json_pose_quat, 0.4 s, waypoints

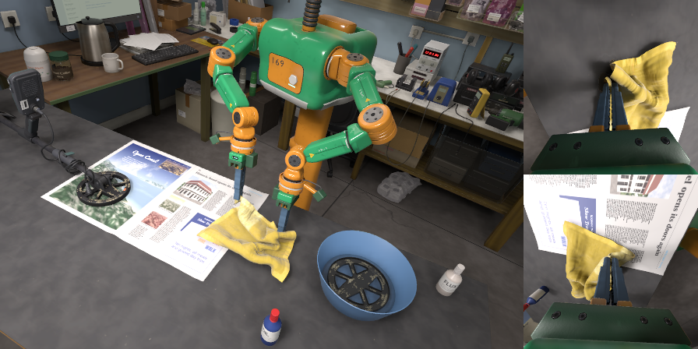R 382 100 76, 17 16 -97, -93 -31 -21, 2. L 352 249 25, 18 11 -98, 93 31 21, 3. Camera 898 605 721, -61 -50 -61, -70 71 11
{"right": {"position": [0.382, 0.100, 0.076], "rotation": [0.115, -0.810, 0.575, -0.023], "gripper": 0.002}, "left": {"position": [0.352, 0.249, 0.025], "rotation": [0.041, 0.578, 0.809, 0.098], "gripper": 0.003}}

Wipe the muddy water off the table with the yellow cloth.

{"right": {"rotation": [0.114, -0.810, 0.575, -0.022], "gripper": 0.000}, "left": {"position": [0.349, 0.261, 0.023], "rotation": [0.042, 0.578, 0.809, 0.099], "gripper": 0.000}}
